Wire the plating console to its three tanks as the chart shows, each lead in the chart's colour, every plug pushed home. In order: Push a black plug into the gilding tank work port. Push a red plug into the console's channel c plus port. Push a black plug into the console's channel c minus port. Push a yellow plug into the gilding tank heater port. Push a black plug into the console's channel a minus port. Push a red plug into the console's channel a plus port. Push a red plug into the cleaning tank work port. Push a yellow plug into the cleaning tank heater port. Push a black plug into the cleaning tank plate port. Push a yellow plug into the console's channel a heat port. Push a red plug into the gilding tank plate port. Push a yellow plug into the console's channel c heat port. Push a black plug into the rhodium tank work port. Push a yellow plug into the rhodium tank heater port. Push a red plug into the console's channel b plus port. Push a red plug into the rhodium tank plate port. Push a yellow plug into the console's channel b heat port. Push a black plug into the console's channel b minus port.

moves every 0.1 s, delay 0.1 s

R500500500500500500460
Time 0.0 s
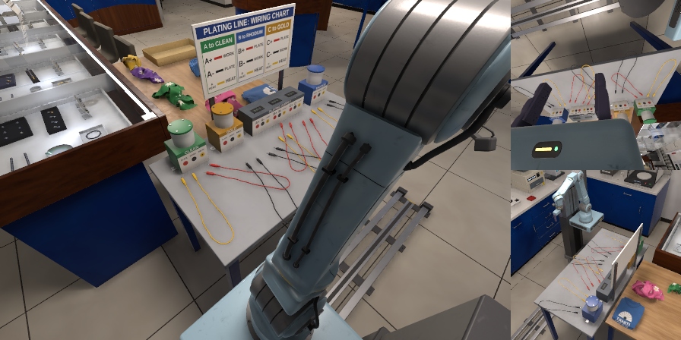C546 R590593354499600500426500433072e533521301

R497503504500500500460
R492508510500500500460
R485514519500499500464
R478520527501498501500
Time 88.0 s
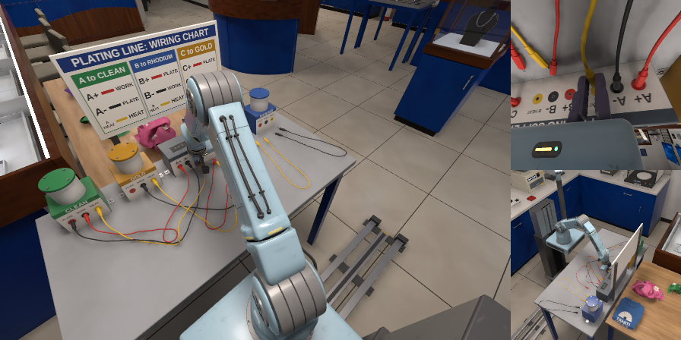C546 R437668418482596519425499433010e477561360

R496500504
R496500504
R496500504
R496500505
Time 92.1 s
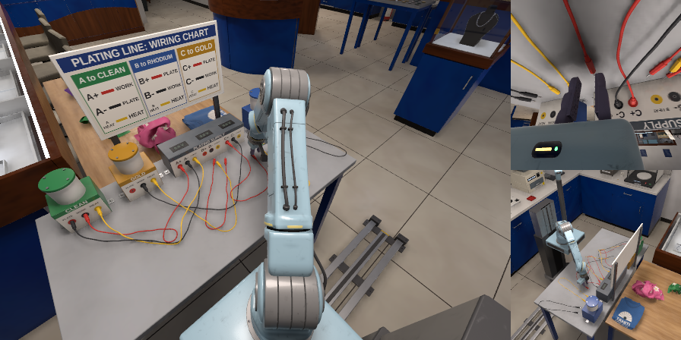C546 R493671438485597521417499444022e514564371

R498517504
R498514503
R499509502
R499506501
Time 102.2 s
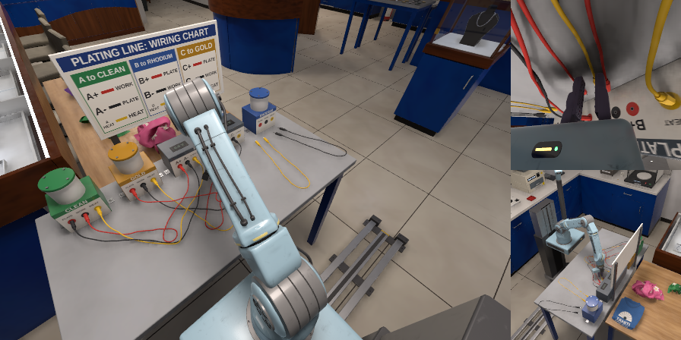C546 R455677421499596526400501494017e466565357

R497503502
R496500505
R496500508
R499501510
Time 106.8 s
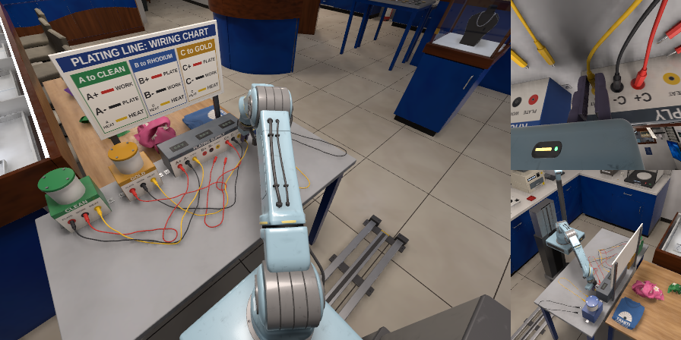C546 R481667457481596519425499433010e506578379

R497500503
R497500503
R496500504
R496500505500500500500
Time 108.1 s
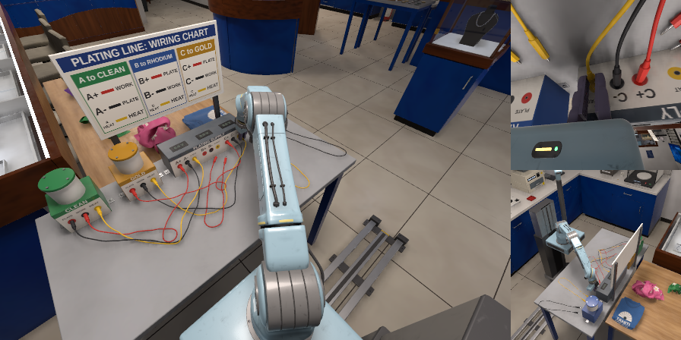C546 R479667460482597517425498434010e504581380

R500500501502500501508
R501500500501500500500
hold
R501499500
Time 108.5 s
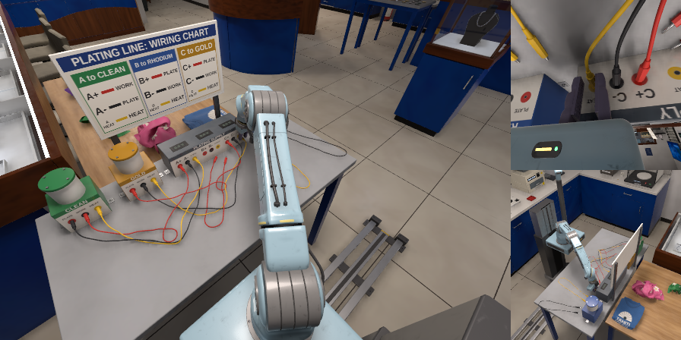C546 R479667460481596519425499433018e504581380

R502495497499500500500
R504490493498500499500
R506484485499498499500
R507482479500495500504
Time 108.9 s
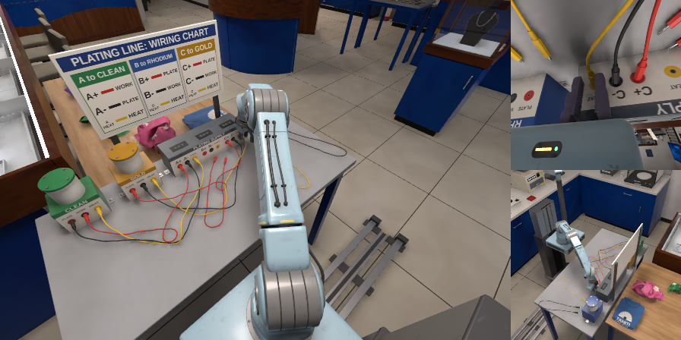C546 R480664457482597517426498433018e505575377

R506485479500491500500
R504491481501487500500
R502494481501486501500
R503494481501488501500
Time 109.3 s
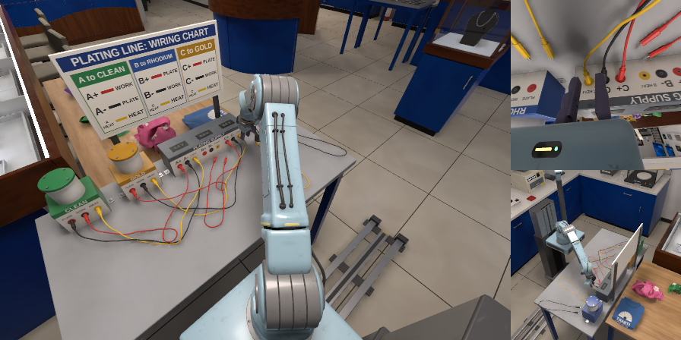C546 R483659449480597516435499424022e510568373

R501496485500493500500
R500497489
R500499495
hold
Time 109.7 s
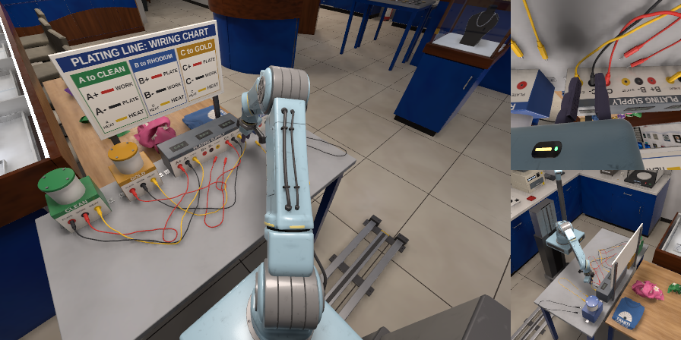C546 R483657442478596514444499417022e513562370

hold
hold
B500497500
B500488500
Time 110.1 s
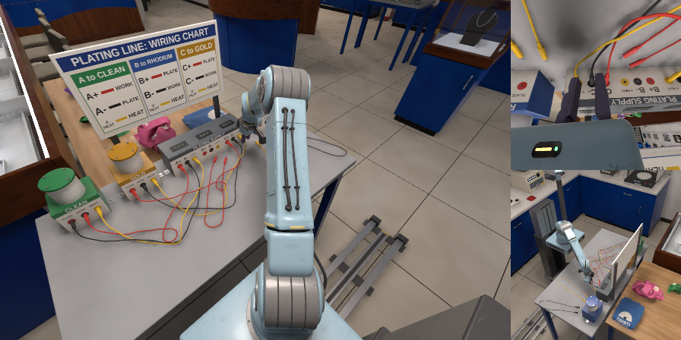C546 R483657442478596514444499417022e513562370

B500475500
B500463500
B500453500
R500500500 B500446500
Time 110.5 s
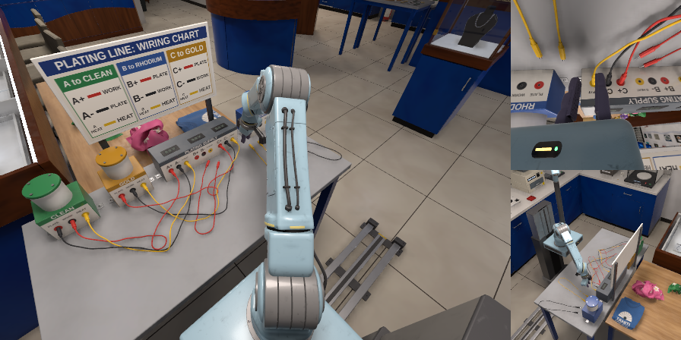C546 R484657442478596514444499417022e513562370

B500441500
B500441500
B500444500
B500450500
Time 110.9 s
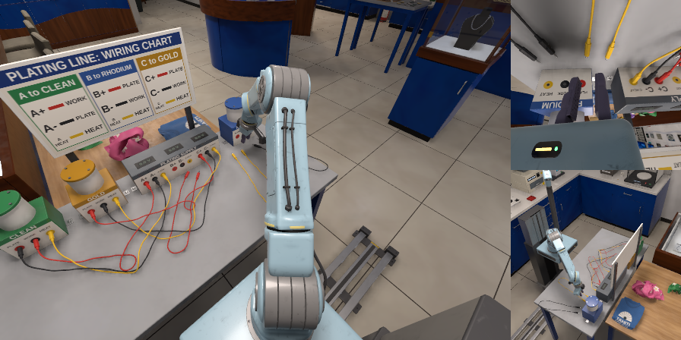C546 R483657442478596514444499417022e513562370

B500458501
B500468501
B500481500
B500493500
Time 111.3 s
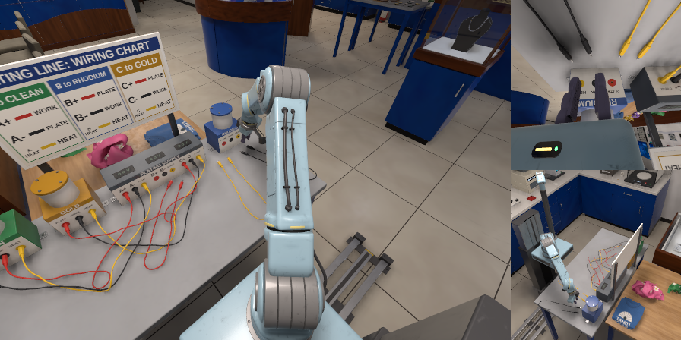C546 R483657442477596514444499417022e513562370

hold
hold
hold
hold
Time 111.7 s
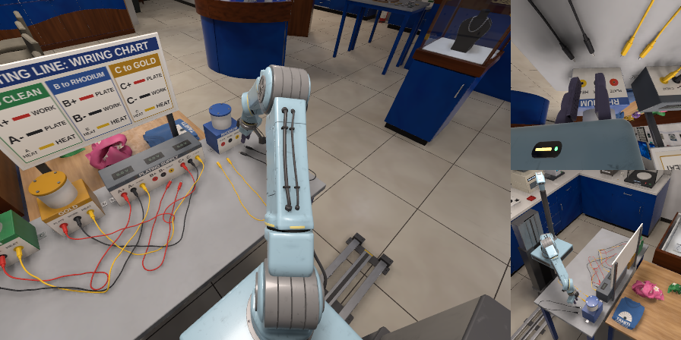C546 R483657442478596514444499417022e513562370

R500507500
R501515500
R502522500
R502524500
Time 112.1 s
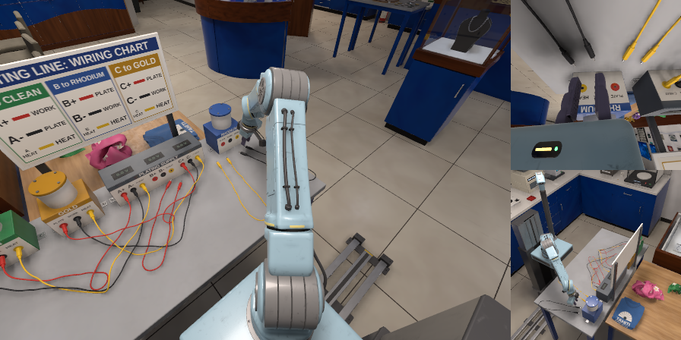C546 R484661442478596514444499417022e513564371

R501520500501500500500
R501513500
R501506499
hold
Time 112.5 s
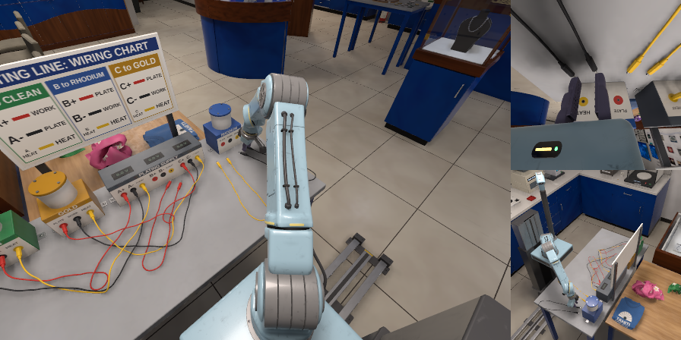C546 R484669442478596515444500417022e514568374

hold
hold
hold
R499505501500497501500
R498511502500494501500
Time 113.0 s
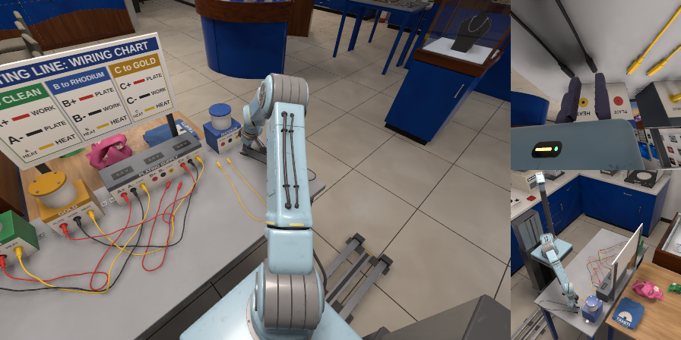C546 R484670442477596515445499416022e514569375

R497515503500494500500
R496515502500495500500
R496514502
R498512502500499500500
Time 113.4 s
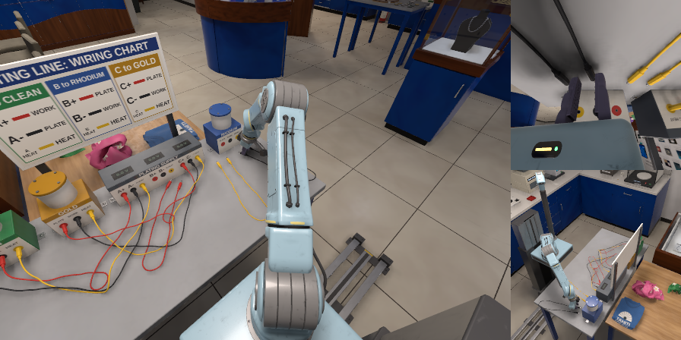C546 R483676443476596512451499413022e515575378

R498507501500499500500
R499505501
hold
hold
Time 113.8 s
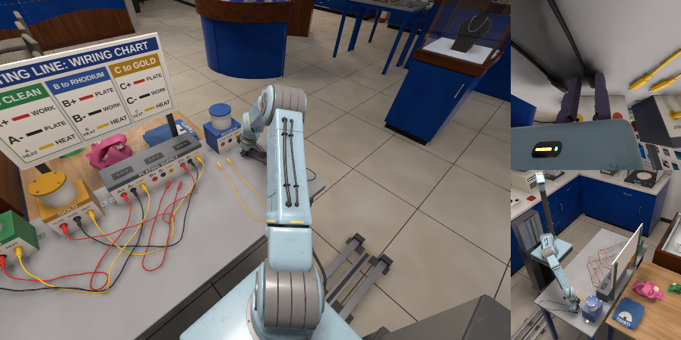C546 R482679443475596512452499412022e514577379

R500500499500500500478
hold
R500500500
hold
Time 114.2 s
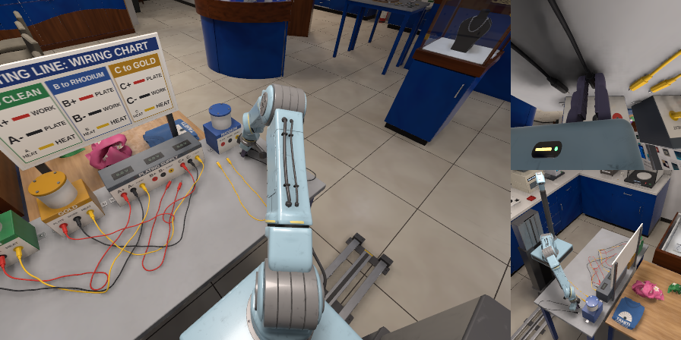C546 R482679443475596512452499412011e514577379

hold
hold
R499491500500501500500
R497483500500502500500
